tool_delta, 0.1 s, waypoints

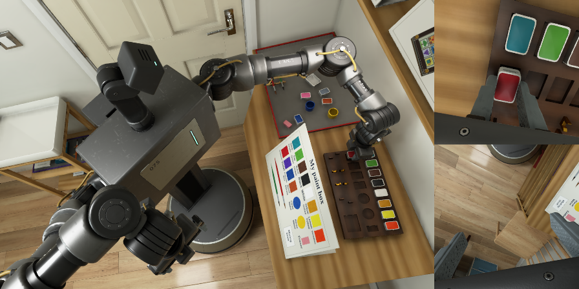R -184 688 64, 0 100 0, 67 0 74, 110. L 368 1123 446, 0 100 1, 7 1 -100, 27. Base. Camera 1178, -14 90 42, 99 16 0

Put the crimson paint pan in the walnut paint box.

R500501500 L499501506500500501495 B499500500
